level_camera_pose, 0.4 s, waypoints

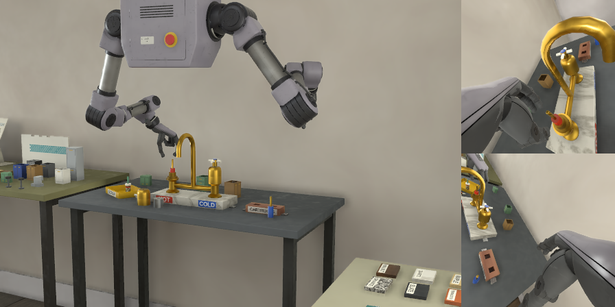R 261 203 2189, 0 100 0, -11 0 99, 96, tips 15 -12 123, 26 105 124, 5 106 125, -16 106 122, -40 102 103. L -264 359 2487, 3 100 1, -95 3 -31, 37, tips 15 -21 124, 23 -73 126, 5 -73 125, -11 -40 66, -27 -38 59. Base. Camera 561, 0 14 99, 100 0 0
R565551797500600500489500599096t500500500i500500500m500500500r500500500l500500500 L434590872503600501405503469037t500500500i500500500m500500500r500500500l500500500 B500500500

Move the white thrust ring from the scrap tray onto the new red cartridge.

L399599887501600500415501447037
